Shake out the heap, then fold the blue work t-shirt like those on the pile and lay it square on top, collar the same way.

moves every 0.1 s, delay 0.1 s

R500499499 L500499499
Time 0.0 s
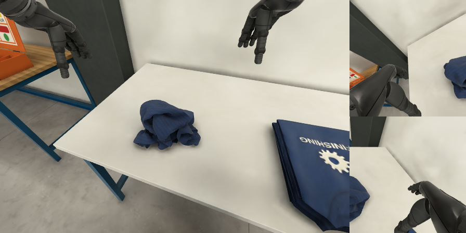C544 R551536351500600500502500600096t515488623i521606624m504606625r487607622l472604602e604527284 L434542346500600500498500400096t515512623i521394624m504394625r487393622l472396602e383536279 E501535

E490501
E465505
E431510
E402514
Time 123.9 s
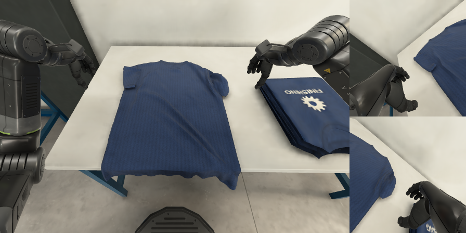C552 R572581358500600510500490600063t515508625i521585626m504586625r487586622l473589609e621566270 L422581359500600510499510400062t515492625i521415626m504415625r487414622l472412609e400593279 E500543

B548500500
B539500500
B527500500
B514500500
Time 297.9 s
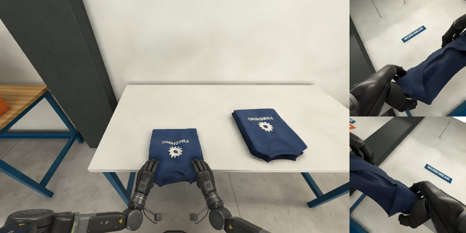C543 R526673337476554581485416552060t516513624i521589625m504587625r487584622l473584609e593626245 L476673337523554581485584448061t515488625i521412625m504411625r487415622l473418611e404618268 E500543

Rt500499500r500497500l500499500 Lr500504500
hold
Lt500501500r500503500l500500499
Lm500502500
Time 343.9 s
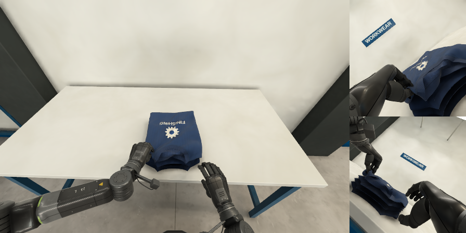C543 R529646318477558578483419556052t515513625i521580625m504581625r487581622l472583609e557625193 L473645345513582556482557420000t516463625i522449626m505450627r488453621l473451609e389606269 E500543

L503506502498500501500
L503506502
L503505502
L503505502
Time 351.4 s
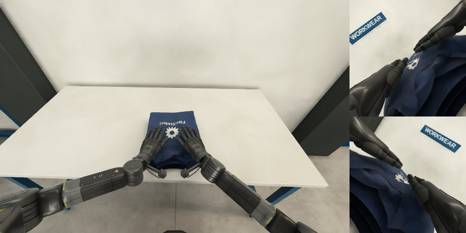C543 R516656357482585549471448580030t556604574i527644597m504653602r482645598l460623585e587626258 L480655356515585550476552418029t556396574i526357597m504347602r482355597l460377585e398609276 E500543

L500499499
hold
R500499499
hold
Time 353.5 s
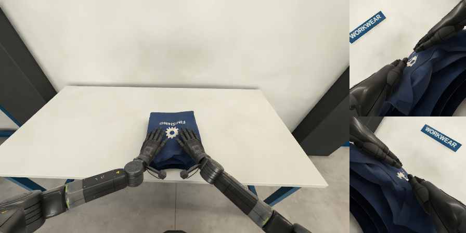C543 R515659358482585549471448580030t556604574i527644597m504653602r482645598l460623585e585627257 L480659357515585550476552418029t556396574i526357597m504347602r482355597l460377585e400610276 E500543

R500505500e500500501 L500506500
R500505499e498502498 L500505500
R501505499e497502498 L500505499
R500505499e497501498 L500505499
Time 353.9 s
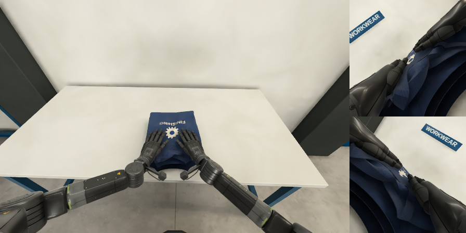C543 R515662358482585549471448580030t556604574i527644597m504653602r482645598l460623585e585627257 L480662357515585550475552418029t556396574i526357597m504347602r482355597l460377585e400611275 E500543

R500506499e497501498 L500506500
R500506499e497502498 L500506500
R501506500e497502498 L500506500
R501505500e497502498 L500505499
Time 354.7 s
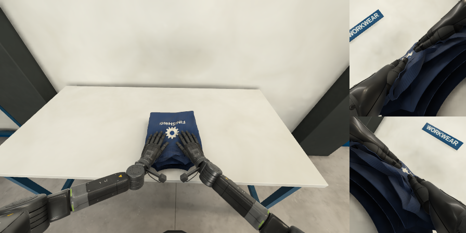C543 R515666358482585549471447580030t556604574i527644597m504653602r482645597l460623584e583628256 L480666357515585550475552418029t556396574i526357597m504347602r482355597l460377585e402613274 E500543

R500507500e497501499 L500506500
R500507500i500500498e498502499 L500506500
R500500501500500500500t500500501i500500499l499500500 L500500501t501501501m501500500
R501499500i501500498 L500499500t502501501i501500500
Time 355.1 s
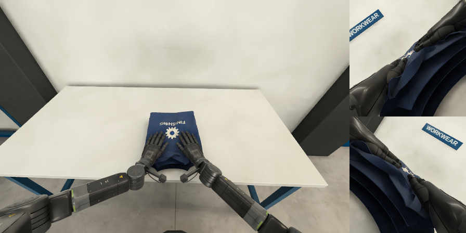C543 R515667359482585550471447580029t555604574i526642599m504654602r482646596l460624584e582629256 L480667358515585550475553419029t554395574i526357597m504346602r482355597l460377585e403614275 E500543

R501500500499500499500i501500497r501498502 Ll500501501
Rt500499501i501504492
Ri501504492 L500501500
Rt499500500i500502498
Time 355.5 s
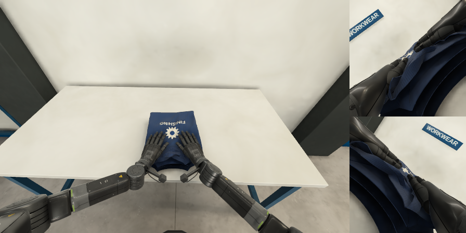C543 R516667358482585550471447580029t556604574i527642597m504654602r483645597l460624584e582629256 L480667357515585550475552418030t556396574i527357597m505346602r482355597l460377585e402613274 E500543

Ri500501501l500499500
hold
Ri500498503l500498501
Rt501500500l500498501
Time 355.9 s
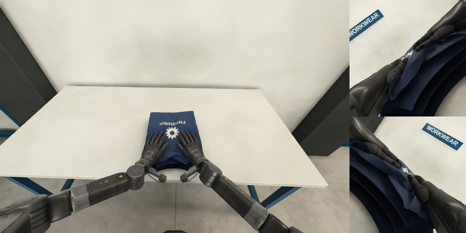C543 R516667358482585550471447580031t555604574i527645594m504654602r483645597l460623584e582629256 L480667357515585550475552418030t556396574i527357597m505346602r482355597l460377585e402613274 E500543

Rr500499502
Rl500499501
hold
Rl500499502
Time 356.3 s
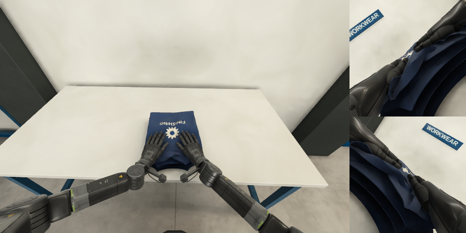C543 R516667358482585550471447580030t556604574i527643597m504654602r483645598l460622585e582629256 L480667357515585550475552418030t556396574i527357597m505346602r482355597l460377585e402613274 E500543

Rr500499501
R500500500499500500500 L500499500
R500498500 L500497500
R500493500498500500500 L500493500499500501500t500500501
R501489500l500500501 L500490500
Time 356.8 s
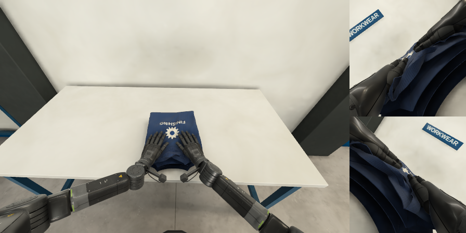C543 R516666358482585549471448580030t556604574i527643597m504654602r482645598l460622586e583629256 L480666357515585550475552418030t556396575i527357597m505346602r482355597l460377585e402613274 E500543

R501485499498500499500r500499500 L500485499499500501500
R501483499498500499500l500501499 L500482498498500500500t497499500
R500480499498500499500r500501499 L500479499498500500500t496498499
R500479499498500500500 L500480499498500500500t497499499
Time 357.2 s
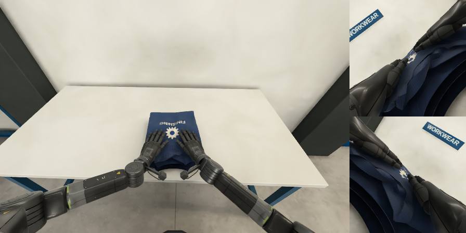C543 R516661358483587547470450581030t556604574i527643597m504653602r483644598l460622586e586627258 L479661356514587548475550417030t555396575i527357597m505346602r482355597l460378586e400611275 E500543

R500481499498500500500 L500482499t502500500
R500484499498500500500 L500484499499500501500
R501488499 L500487499499499501500
R500492499 L500491499e498493505
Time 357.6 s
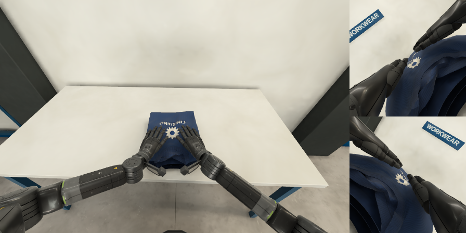C543 R516654357483588545470452583029t556604574i527643597m504653602r482645598l460623585e589624261 L479654356514588546475548416030t556396574i527357597m505346602r482355597l460378586e398608277 E500543

R500495500
R500497500
hold
hold
R500499503 L501499503
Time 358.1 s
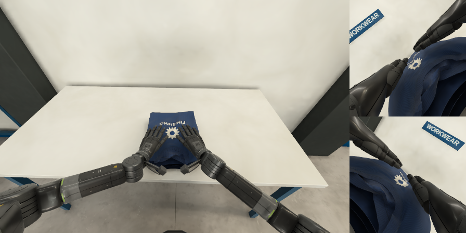C543 R516653357483588545470452583029t556604574i527643597m504653602r482645598l460623585e589624262 L479653356513588546475548416030t556396575i527357597m505346602r482355597l460378586e397606278 E500543

R499499507 L501499507
R498498514 L501498514
R498499520 L501498520
R498498527500499499500 L501498528
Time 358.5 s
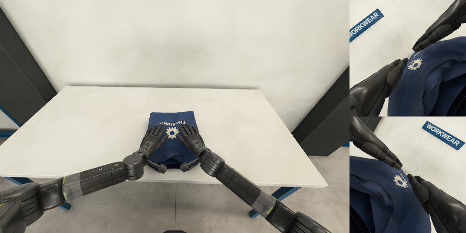C543 R515653360483588545470452583029t556604574i527643597m504653602r482645598l460623585e588623264 L480653359513588546475548416030t556396575i527357597m505346602r482355597l460378586e398606280 E500543

R497499532e491490527 L501499533
R496498535e488489529 L502498536500501499500
R496499536e486489528 L501499536
R496501534e484491525 L501501534
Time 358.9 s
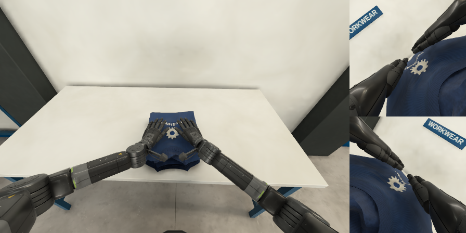C543 R514653372484588544469453583029t556604574i527643597m504653602r482645598l460623585e585620274 L480653371513588546475548416030t556396575i527357597m505346602r482355597l460378586e403605285 E500543

R497504530e484492522 L501504530
R497506524e485494516 L501506524
R499507519e486495512 L501507519
R499507512e489497508 L501507512
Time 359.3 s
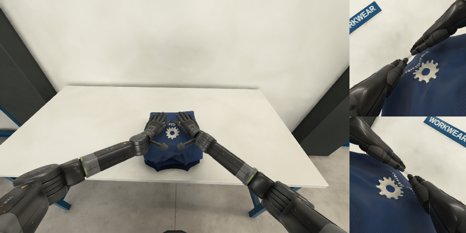C543 R513654384484588544469453583029t556604574i527643597m504653602r482645598l460623585e579616282 L481655383514588545475548416030t556396575i527357597m505346602r482355597l460378586e409603291 E500543

R500506506e493499504 L500506506
R500503502e496500501 L500503502
Re498500500
hold
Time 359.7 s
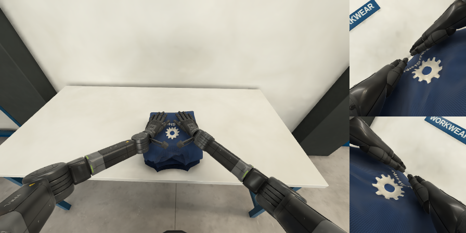C543 R513657388484588544469453583029t556604574i527643597m504653602r482645598l460623585e576616284 L481657387514588546474548416030t556396575i527357597m505346602r482355597l460378586e413604292 E500543

hold
R500499499
L500500499
R500500499
R500501499 L500501499
R500503499 L500502499
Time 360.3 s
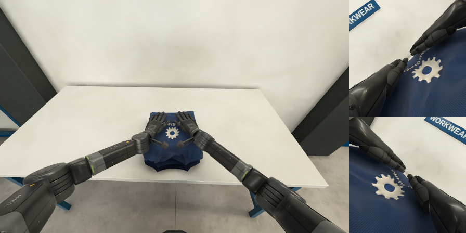C543 R513658388484588544469453583029t556604574i527643597m504653602r482645598l460623585e576616284 L481658387514588546475548416030t556396575i527357597m505346602r482355597l460378586e413604292 E500543

R500504499 L500504499
R500504499 L500504499
R500504499 L500505499
R500505499 L500505499
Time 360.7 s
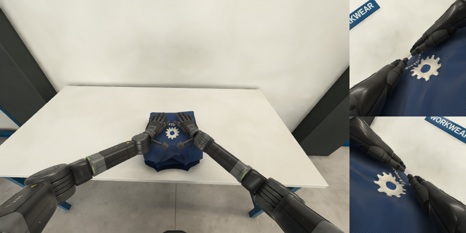C543 R513659388484588544469453583029t556604574i527643597m504653602r482645598l460623585e575616284 L481659387514588546475548416030t556396575i527357597m505346602r482355597l460378586e414605292 E500543

R500506499 L500505499
R500505499 L500505499
R501505499501501500500 L500505499
R501505499 L500505498
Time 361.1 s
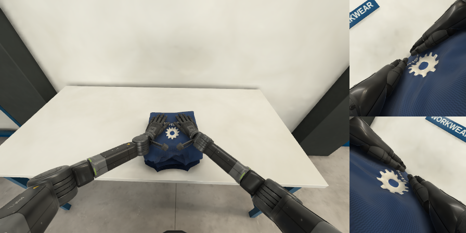C543 R513662388484588544469453583029t556604574i527643597m504653602r482645598l460623585e573617284 L481662387514588546475548416030t556396575i527357597m505346602r482355597l460378586e415607291 E500543

R500506499 L500505499
R500505499 L500506499
R500505499 L500505499
R501506499 L500505499
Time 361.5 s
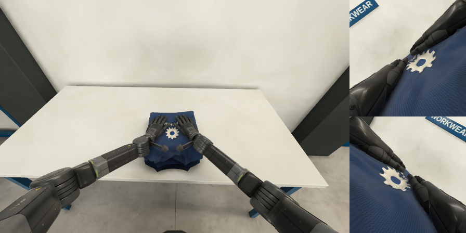C543 R513664388484588545470452582029t556604574i527643597m504653602r482645598l460623585e572618283 L481664387514588546475548416030t556396575i527357597m505346602r482355597l460378586e416608290 E500543

R500506499 L500505499
R500506499 L500506499
R500506499 L500505499
R501506499 L500505499l500499499
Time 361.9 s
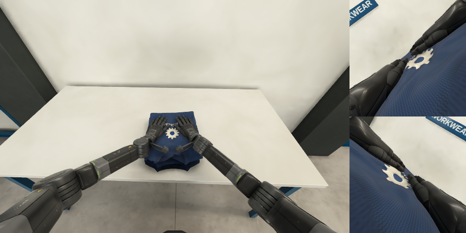C543 R513666388484588545470452582030t556604574i527643597m504654601r482645598l460623585e570619283 L481666387514588546475548416030t556396574i527357597m505346602r482355597l460378586e417609290 E500543

R500506499 L500505499
R500499500500500500500m500499501 L500499500
R500499499 L500499499
Ll500501501
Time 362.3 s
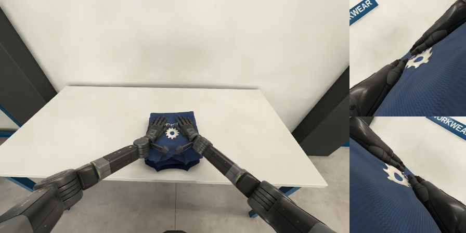C543 R513666389484588545470453583030t555604574i527643597m504654601r482645597l460623585e570618284 L481666388514588546475548416029t556396574i527357597m505346602r482355597l460376584e418609291 E500543

Rm500499501
hold
hold
hold
R501497499 L500497499
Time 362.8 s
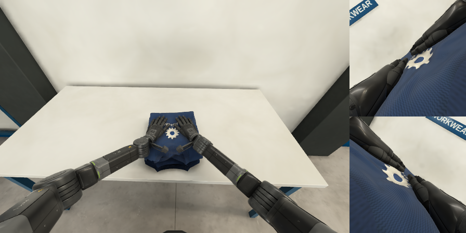C543 R513666388484588545470452583029t555604574i527643597m504653602r482645597l460623585e571618283 L481666387514588546475548416030t556396574i527357597m505346602r482355597l460377585e417609290 E500543

R501492499 L499492499
R501483499 L499483499500499501500
R500476498m500501500 L500475499
R501470496501500501500 L500469496501500500500
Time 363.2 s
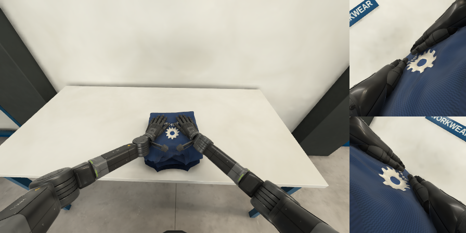C543 R513662388484588545470453583029t555604574i527643597m504653602r482645598l460623585e572618283 L480662387513588546475547416030t556396574i527357597m505346602r482355597l460377585e416608290 E500543

R503469493502500501500 L498469493501500500500
R507471487m500501499 L495471487502500500500
R509475481502500500500m500501498 L493475481502500500500e478491493
R512479476502500501500 L490480474502500499500e475494487
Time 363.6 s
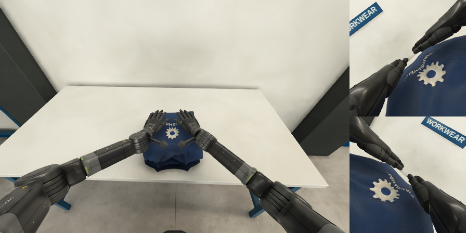C543 R515651385483587546470451582030t555604574i527643597m504654601r482645598l460623585e578617282 L479651384513587547475549417030t556396574i527357597m505346602r482355597l460377585e409604290 E500543

R513483472503500501500 L489482471503500499500e475497484
R514485470503500501500m500501498 L489485469503500499500e476499481
R514485470503500501500m500501498 L489485469503500499500
R515484470503500501500m500502497 L489484470503500499500
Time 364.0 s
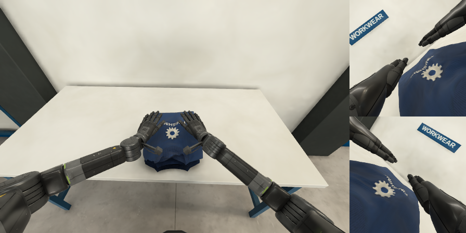C543 R519645374482585550471447580028t555604574i527643597m504651605r482645598l460623585e587619274 L475645373514585551476553418030t556396574i527357597m505346602r482355597l460377585e399602285 E500543

R515486470503500501500 L488486469503500499500
R515488469503500501500m500503496 L488487468503500499500
R514490469503500501500e519501472 L488490468504500499500
R514493467504501502500e517501468 L488493467504499500500
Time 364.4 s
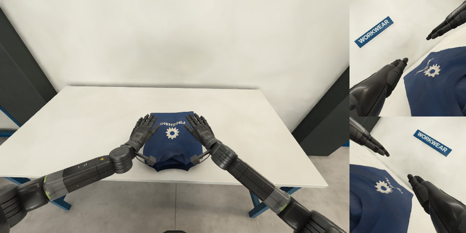C543 R525640363481582553472443577028t555604574i527643597m504651606r482645598l460623585e595620263 L470639361516583554477556421030t556396574i527357597m505346602r482355597l460377585e391602276 E500543

R515496467504501502500e515502465 L489496466504499499500
R515498467504502501500e512503461 L489497466504498499500e484497475
R515498467504502501500 L488498466504498499500
R515498467505502501500 L488498466504498499500
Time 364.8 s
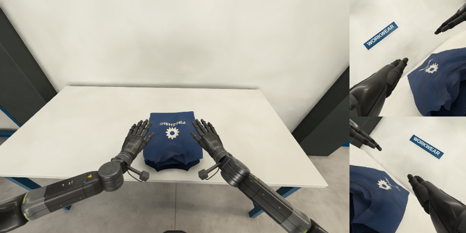C543 R531638351481579558475439575028t555604574i527643597m504651606r482645598l460623585e601621250 L465638349516579559479561424030t556396574i527357597m505346602r482355597l460377585e384601266 E500543

R515499467504501501500 L488499466504499499500
R515499467504501501500 L488499466505499499500
R515499467504502502500 L488499466505499499500
R515500467504502502500 L488499466504498499500e488491478
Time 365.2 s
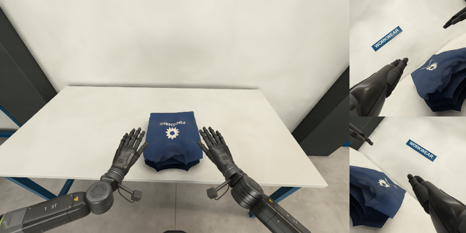C543 R537637338480575563477434571028t556604574i527643597m504651606r482645598l460623585e604620233 L460637336516575564482566427030t556396574i527357597m505346602r482355597l460377585e379600256 E500543

R514500468504502501500 L488499467504498499500e489489481
R513499471504501501500 L489499470504499500500
R512499476504501501500 L491499475503499500500
R510500482 L494500481502499500500
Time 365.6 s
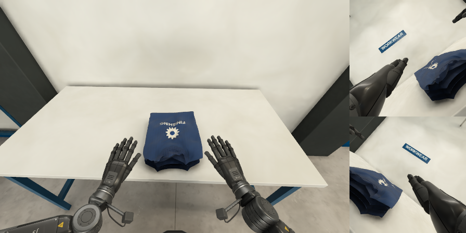C543 R541637327480571567480430568028t556604574i527643597m504651606r482645598l460623585e601619214 L456636325515571568484570431030t556396574i527357597m505346602r482355597l460377585e374596248 E500543

R506500489501501500500 L496500488501499499500
R503500495 L498500495
L499500499500500500500
R501500501 L500500501
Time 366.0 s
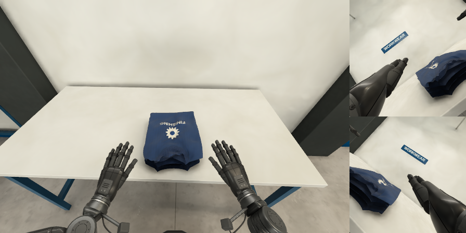C543 R544637321480569569481428567028t556604574i527643597m504651606r482645598l460623585e598618205 L454636319515570570485572432030t556396574i527357597m505346602r482355597l460377585e373594244 E500543

hold
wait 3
R500500503 L501500503
hold
hold
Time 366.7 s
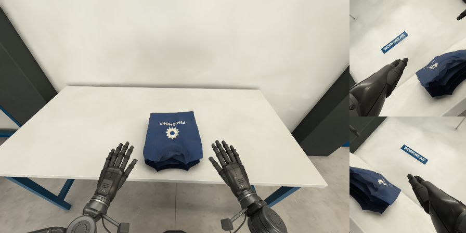C543 R544637321481569569481428567028t556604574i527643597m504651606r482645598l460623585e598618205 L454636319515570570485572432030t556396574i527357597m505346602r482355597l460377585e373594244 E500543

L500500501
hold
hold
hold
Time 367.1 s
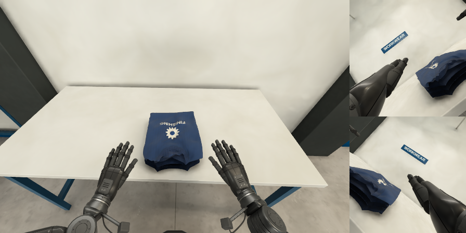C543 R544637322481570569481428567028t556604574i527643597m504651606r482645598l460623585e598618205 L454636319515570570485572432030t556396574i527357597m505346602r482355597l460377585e373594244 E500543

hold
hold
R501500501
hold
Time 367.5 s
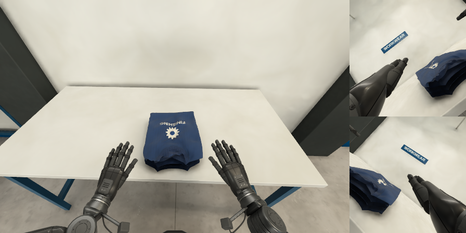C543 R544637322481570569481428567028t556604574i527643597m504651606r482645598l460623585e598618205 L454636319515570570485572432030t556396574i527357597m505346602r482355597l460377585e373594244 E500543

hold
hold
hold
R500500501
done
